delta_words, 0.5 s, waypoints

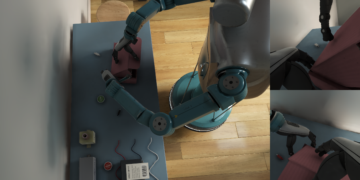R -49 1068 560, 28 85 -44, -93 35 7, 96, tips 15 -12 123, 21 106 124, 4 106 125. L -122 1165 500, 24 93 29, 76 0 -65, 80, tips 15 0 124, 21 -94 125, 4 -94 125. Base. Camera 1221, -1 94 35, 100 1 0

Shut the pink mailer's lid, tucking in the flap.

R left 15 down 26 away 1 tipaway 1 tipleft 18 close 4t500501500i500500500m500500500 L right 0 close 1t500500500i500501500m500500500 B500500500
